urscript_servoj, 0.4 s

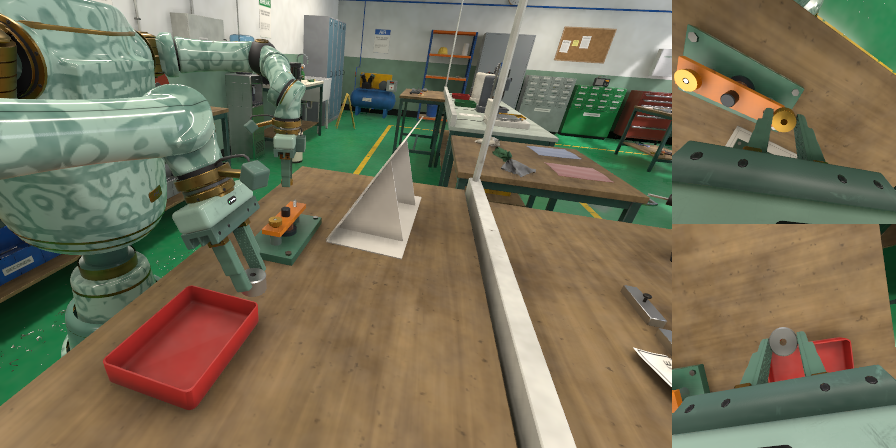R joints 77 76 -79 128 -148 95 42, 435 -353 142, 36 -12 -92, -28 -96 1, 34. L joints 100 25 -104 102 118 -92 102, 447 81 125, 0 0 -100, 3 100 0, 29. Torso joints 355. Base. Camera 523 -742 425, 6 89 -46, 100 -4 6
servoj([1.3403, 1.3215, -1.3787, 2.2323, -2.5907, 1.6599, 0.7300]) # right
rq_move(175) # right
servoj([1.7430, 0.4340, -1.8141, 1.7794, 2.0639, -1.6114, 1.7836]) # left
rq_move(188) # left
set_torso([0.355])
set_base([0.000, 0.000, 0.0000])

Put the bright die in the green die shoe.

servoj([1.3412, 1.3218, -1.3784, 2.2335, -2.5919, 1.6619, 0.7299]) # right
rq_move(255) # right
servoj([1.6209, 0.6312, -1.7390, 2.0043, 1.9585, -1.6875, 1.0186]) # left
rq_move(210) # left
